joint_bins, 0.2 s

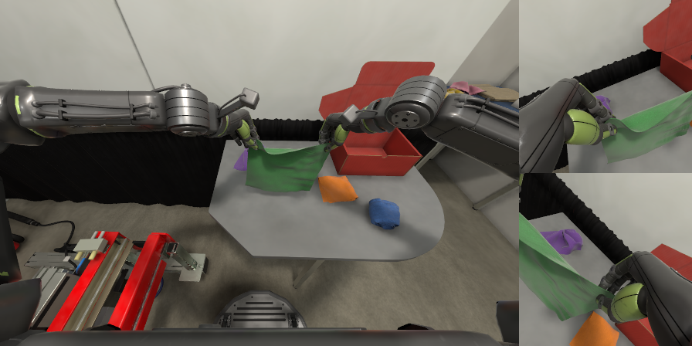R joints 93 62 -79 118 72 -67 46, 488 -194 1040, 6 11 -99, 96 28 9, 0, tips 16 43 122, 21 57 124, 4 59 125, -13 55 122, -27 56 109. L joints 111 38 -102 119 60 -54 98, 486 12 1057, 9 -43 -90, -99 8 -14, 0, tips 16 -38 126, 21 -52 126, 4 -51 127, -12 -47 121, -28 -49 109. Torso joints 392. Base. Head 0 48. Camera 102 -1 1360, 67 0 -74, 0 -100 0

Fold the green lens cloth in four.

129 137 129 145 110 126 137 0 128 128 128 128 128 128 128 128 128 128 128 128 128 128 128 120 135 128 131 122 148 115 0 128 128 128 128 128 128 128 128 128 128 128 128 128 128 128 128 128 128 128 128 128
